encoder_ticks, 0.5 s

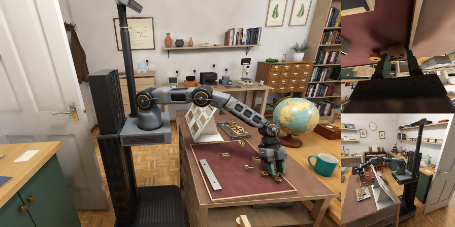R joints 24 76 44 -32 49 -102, 637 -343 39, 6 -47 -88, 99 12 0, 40. Torso joints 578. Base. Camera 153 -907 574, 3 93 -38, 100 -5 -3
2324,2913,2552,1679,2605,892,40,578,0,0,2048

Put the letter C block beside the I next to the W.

2324,2908,2555,1679,2605,891,27,578,0,0,2048
